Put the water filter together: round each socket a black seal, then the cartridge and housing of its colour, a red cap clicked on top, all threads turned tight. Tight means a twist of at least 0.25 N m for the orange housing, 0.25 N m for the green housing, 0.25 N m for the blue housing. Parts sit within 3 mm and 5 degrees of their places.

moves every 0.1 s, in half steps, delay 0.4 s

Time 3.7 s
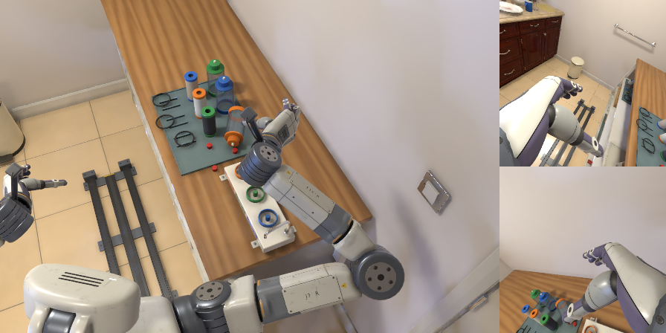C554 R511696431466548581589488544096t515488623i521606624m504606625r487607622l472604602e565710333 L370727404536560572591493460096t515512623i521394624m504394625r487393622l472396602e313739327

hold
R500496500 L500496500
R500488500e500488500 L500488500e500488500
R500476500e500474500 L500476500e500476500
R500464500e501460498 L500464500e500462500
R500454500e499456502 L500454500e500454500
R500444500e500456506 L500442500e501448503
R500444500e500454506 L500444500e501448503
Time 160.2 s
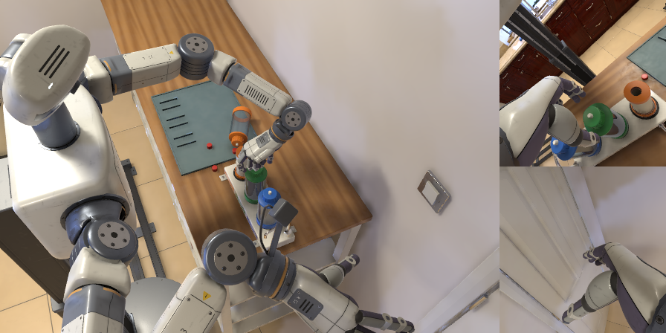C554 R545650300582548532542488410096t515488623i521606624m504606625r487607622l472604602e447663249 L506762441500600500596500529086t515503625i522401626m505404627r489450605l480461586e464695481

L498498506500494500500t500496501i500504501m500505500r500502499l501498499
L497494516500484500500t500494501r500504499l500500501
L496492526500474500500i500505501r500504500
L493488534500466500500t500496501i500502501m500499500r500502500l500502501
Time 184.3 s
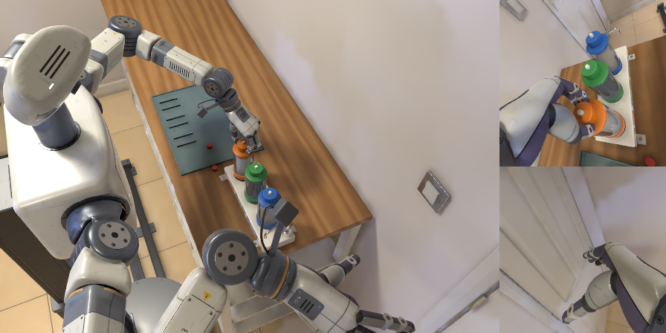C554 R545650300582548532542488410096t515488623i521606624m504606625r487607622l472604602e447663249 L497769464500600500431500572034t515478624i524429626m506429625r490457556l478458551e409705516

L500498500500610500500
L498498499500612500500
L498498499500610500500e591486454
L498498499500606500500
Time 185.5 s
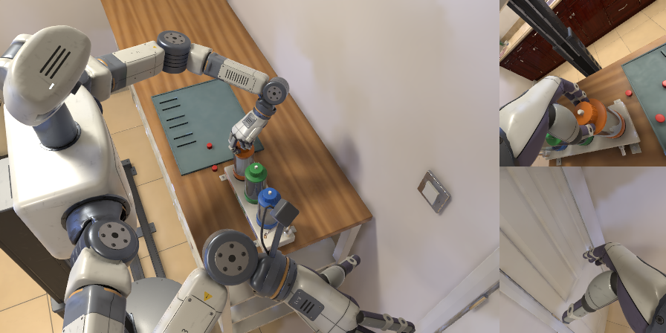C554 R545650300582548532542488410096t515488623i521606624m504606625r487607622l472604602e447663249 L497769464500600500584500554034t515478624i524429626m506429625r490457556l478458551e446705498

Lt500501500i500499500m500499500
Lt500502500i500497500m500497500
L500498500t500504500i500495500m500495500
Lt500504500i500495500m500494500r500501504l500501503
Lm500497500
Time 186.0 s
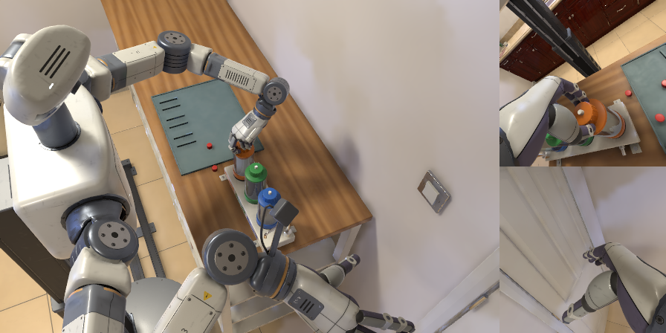C554 R545650300582548532542488410096t515488623i521606624m504606625r487607622l472604602e447663249 L497769464500600500584500554036t516480625i524429626m506429625r490457556l478458551e446705498

Lt500501500r500502507l501502506
Lt500501500i500499500m500499500l500501504
L500502500r500499503l500500503
L500504500500498500500r500500502l500500502
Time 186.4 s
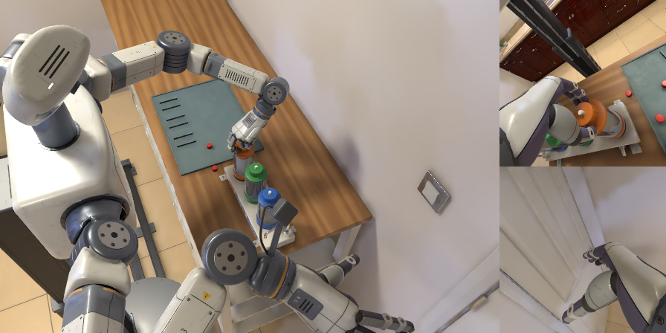C554 R545650300582548532542488410096t515488623i521606624m504606625r487607622l472604602e447663249 L497769464500600500584500554046t515484625i524423626m506423625r490458559l478459553e446705498

L500504500500474500500r500500502
L501502503500442500500
L499500502500410500500r500501501l500500501e438506543
L499500502500390500500
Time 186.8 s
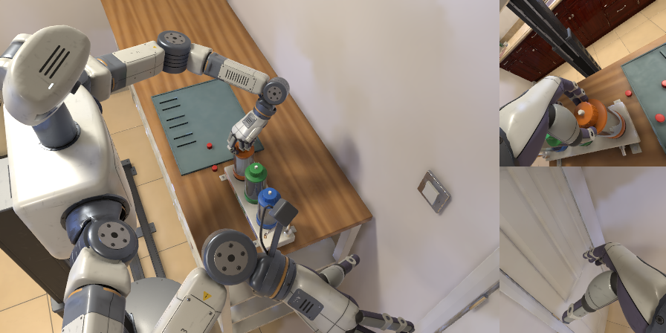C554 R545650300582548532542488410096t515488623i521606624m504606625r487607622l472604602e447663249 L497769464500600500584500555048t515485625i524422626m506422625r490459564l478460557e446705498

L499500502501380498500e403500557
L497500501499376497500
L500500500499376497500l501501501
L500500500498378499500e405484538
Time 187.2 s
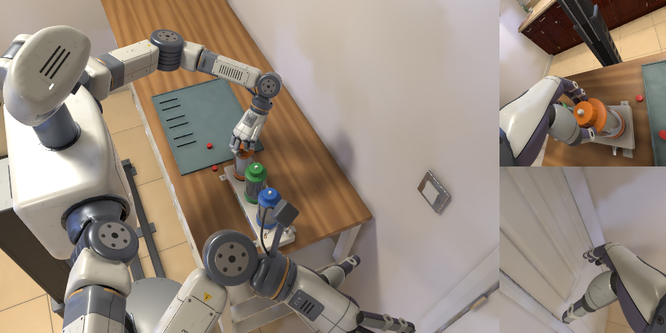C554 R545650300582548532542489410096t515488623i521606624m504606625r487607622l472604602e447663249 L497770464499600501545500589048t515485625i524422626m506422625r490460566l478460559e436706505

L500500500500392500500
L500500500501404498500
L501500498501414498500
L501500498499418497500
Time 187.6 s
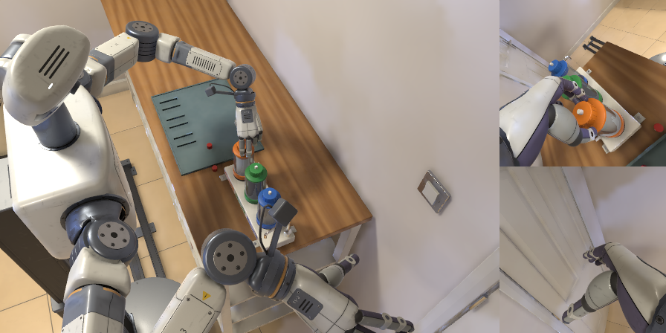C554 R545650300582548532542488410096t515488623i521606624m504606625r487607622l472604602e447663249 L497770464499600501465499594048t515485625i524422626m506421625r490460566l479461560e417705514

L500500500498420499500
L500500500500420500500
L500500500500414500500
L502500501501406498500
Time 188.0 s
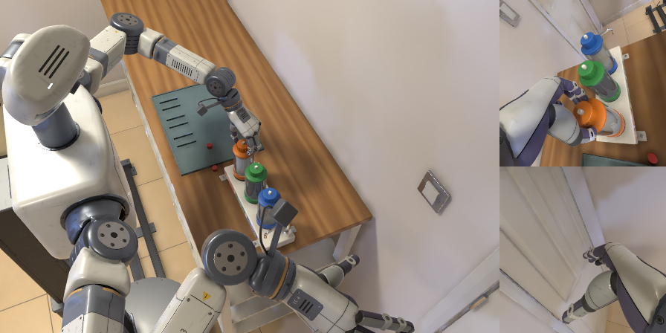C554 R545650300582548532542488410096t515488623i521606624m504606625r487607622l472604602e447663249 L497770464499600501418499557048t515485625i524422626m506422625r490460566l479461560e408703517

L502500501501398498500
L504500501500388500500
L503500499500384500500
L503500499502392501500
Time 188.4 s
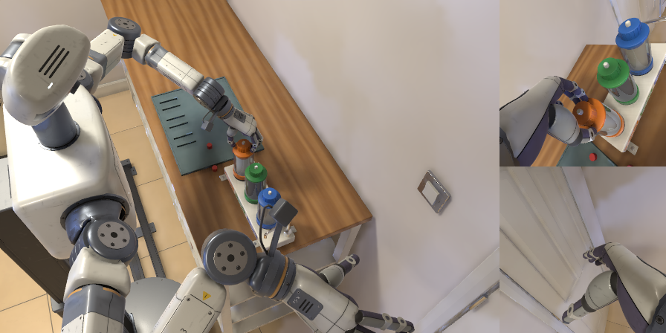C554 R545650300582548532542488410096t515488623i521606624m504606625r487607622l472604602e447663249 L496770464499600500400499503048t515485625i524422626m506421625r490460566l479461560e407708515

L501500498502414501500e566544452
L500500500502450501500
L499500502502480501500
L499500502
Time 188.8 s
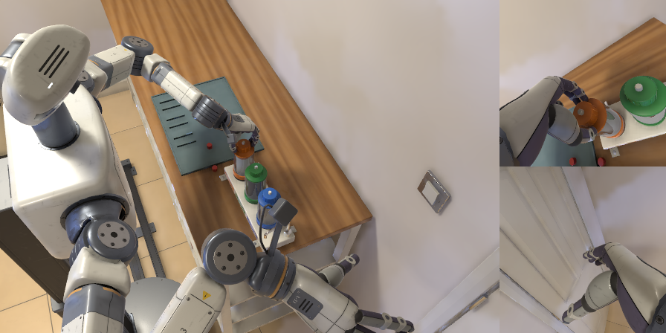C554 R545650300582548532542488410096t515488623i521606624m504606625r487607622l472604602e447663249 L497769464501600499424500435048t515485625i524422626m506422625r490460566l479461560e418721507

Lt500491500i500509500m500508500
Lt500496500i499503500m500502500
Lt500499500i499503500m500501500
Lt500501500i500502500m500505500
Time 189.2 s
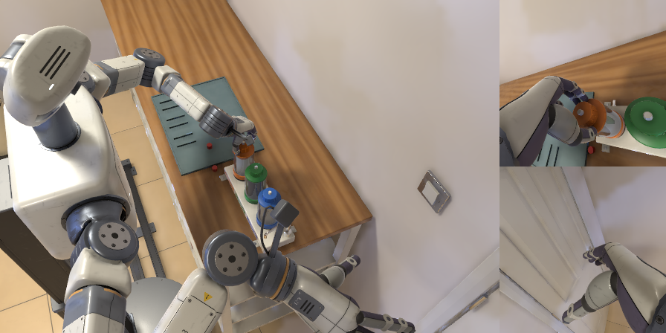C554 R545650300582548532542488410096t515488623i521606624m504606625r487607622l472604602e447663249 L497769464501600500441500419048t515485625i524422626m506422625r490460566l479461560e423724503

Li500502500m500505500
Lm500505500
Lt500495499i500504499m500503499
Lt501484497i499509498m500507497r500499498l500499498
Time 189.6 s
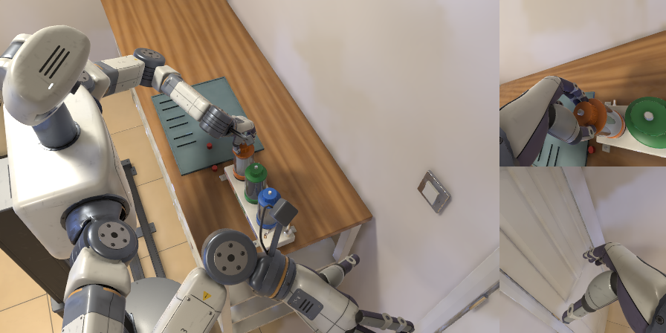C554 R545650300582548532542488410096t515488623i521606624m504606625r487607622l472604602e447663249 L497769464500600500441500419040t515482625i524427626m506426625r490460566l479461560e423724503

Lt502474493i499514496m499512495r500500497l501500497
Lt502471492i498515496m499514495r500500497l501500497
L500500500499510502500i498516496r500500497l501500497
L500500500499536502500r500500497
L500500500500568500500r500500497l500500498
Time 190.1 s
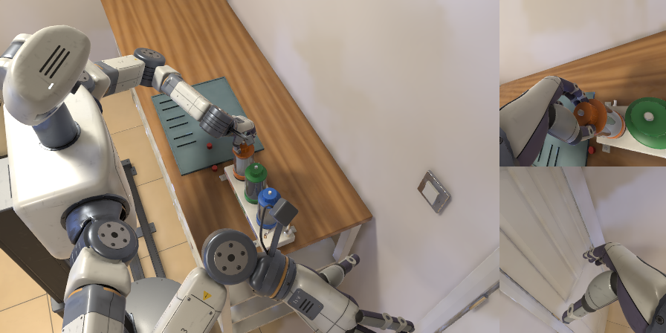C554 R545650300582548532542488410096t515488623i521606624m504606625r487607622l472604602e447663249 L497769464500600500441500419035t515479624i524430625m506429625r490460564l479461558e423724503

L498502499500594500500r500500497l500500498
L498502499500608500500e431438549
L498502499500612500500r500499498l500499498
L498502499498610499500
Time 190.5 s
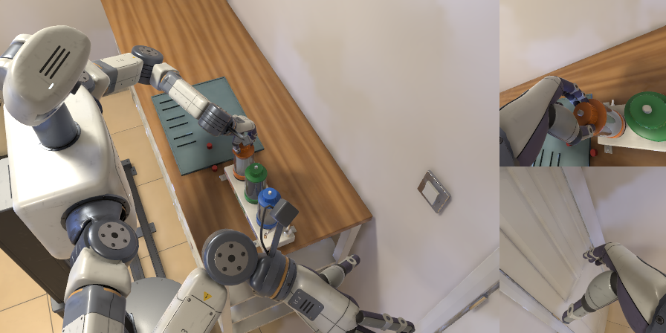C554 R545650300582548532542488410096t515488623i521606624m504606625r487607622l472604602e447663249 L497769464500600500419500441034t515479624i524430625m505430625r491460560l479461555e419721507

L498502499497600501500e482428528
L498502499497590501500r499499498l500499499e510418522
L498502499500582500500e531412514
L497500501500576500500e532434506
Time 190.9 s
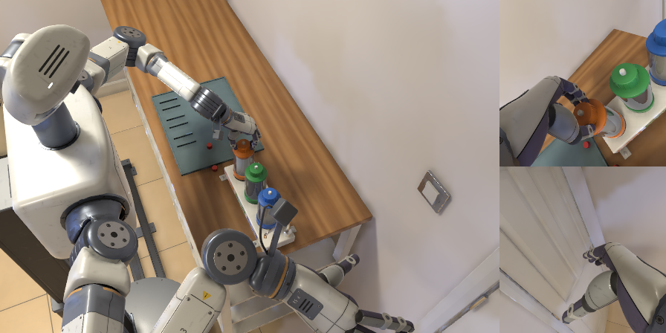C554 R545650300582548532542488410096t515488623i521606624m504606625r487607622l472604602e447663249 L497769464499600501400499502034t515479624i524430625m505430625r491459558l479460553e407709515

L499500502500572500500r500498499l500499499
L499500502500572500500
L499500502500580500500
L499500502500588500500e545518483
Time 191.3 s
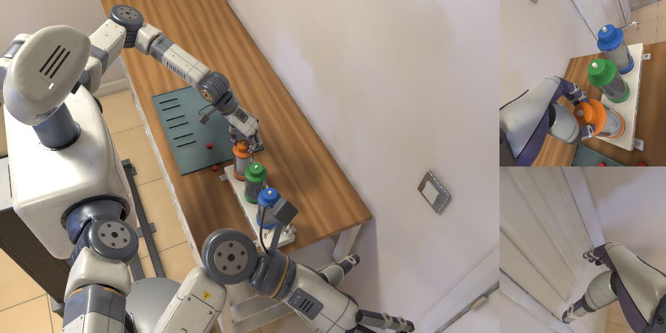C554 R545650300582548532542488410096t515488623i521606624m504606625r487607622l472604602e447663249 L497770464500600501421499561034t515479624i524430625m505430625r490458556l478459551e411694518

L499500502499598502500
L499500502499606502500
L500500500500614500500e590514458
L500500500500618500500
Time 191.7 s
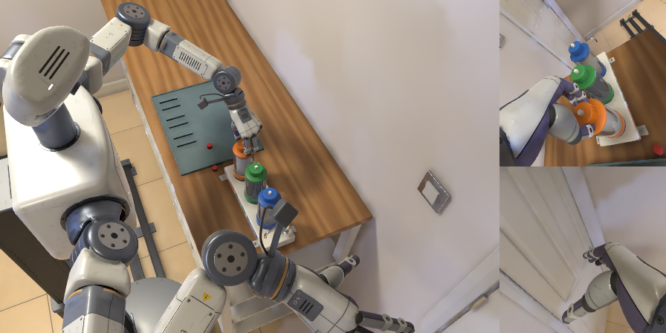C554 R545650300582548532542488410096t515488623i521606624m504606625r487607622l472604602e447663249 L497770464500600501464500593034t516479624i524430625m505430625r490457556l478458551e418696516

L500498500500616500500
L500498500500618500500e588496443
L502498501502610501500
L502498501502596501500
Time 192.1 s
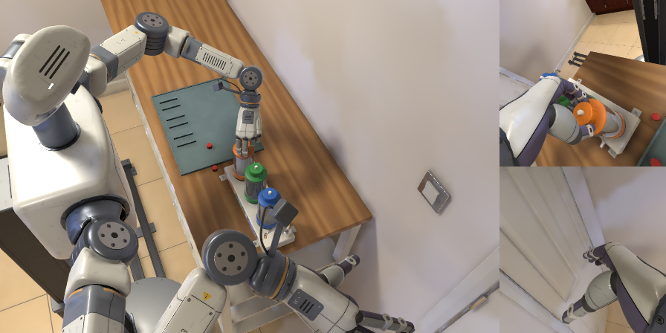C554 R545650300582548532542488410096t515488623i521606624m504606625r487607622l472604602e447663249 L497770464500600500528500596034t516479624i524430625m505430625r490457556l478458551e433699509

L500498500502570501500
L500498500502536501500
Lt500472491m501513496
L502498501500502500500
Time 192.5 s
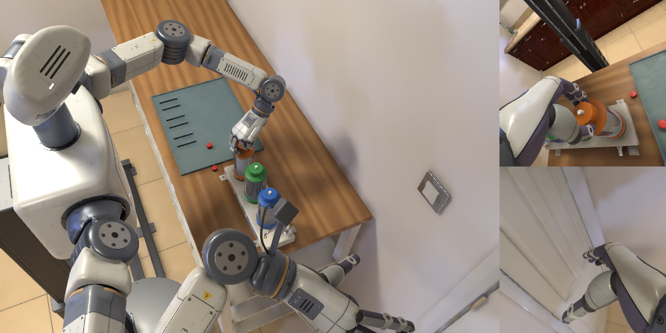C554 R545650300582548532542488410096t515488623i521606624m504606625r487607622l472604602e447664249 L497770464500600500585500552034t516479624i524430625m505430625r490457556l478458551e448698499

hold
L500498500
Lt501479495i498512497m499510497
Lt500493499i499504499m500504499
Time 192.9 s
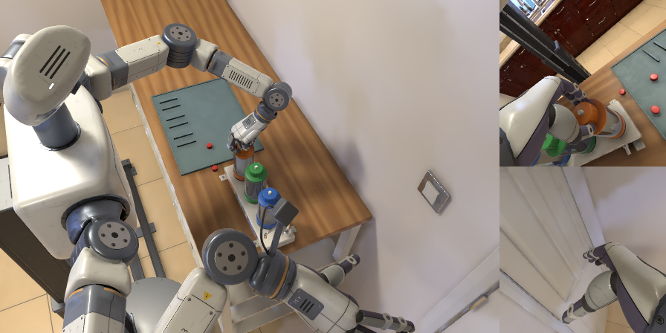C554 R545650300582548532542488410096t515488623i521606624m504606625r487607622l472604602e447664249 L497770464500600500593500538034t515478624i524430626m507429625r490457556l478458551e450698496

Lt500501500i500499500m500499500
Lt500503500i500497500m500497500
Lt500504500i500495500m500495500
Lt500504500i500494500m500494500r500502504l500502504
Lt500502500i500497500m500497500l500501503
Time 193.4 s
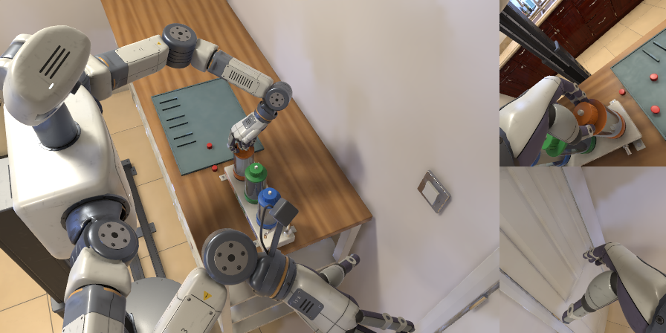C554 R545650300582548532542488410096t515488623i521606624m504606625r487607622l472604602e447664249 L497770464500600500593500538036t515480625i524429626m507428626r490457556l478458551e450698497

Lr500502507l501502505
Lt500501500i500499500m500499500r500500504l500500503
L500502500r500500504l500500503
L500504500500494500500l500500502
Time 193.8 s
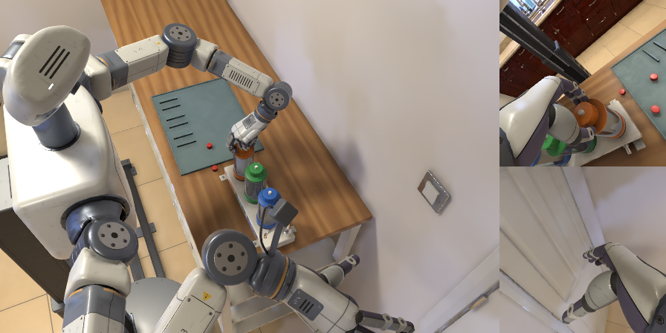C554 R545650300582548532542488410096t515488623i521606624m504606625r487607622l472604602e447664249 L497769464500600500593500538046t515484625i524423626m507422626r490459559l478459554e450698497

L500504500500468500500r500500502e490498511
L500502500500438500500r500500502l500500501
L499500502500410500500
L499500502500392500500r500501501l501500501
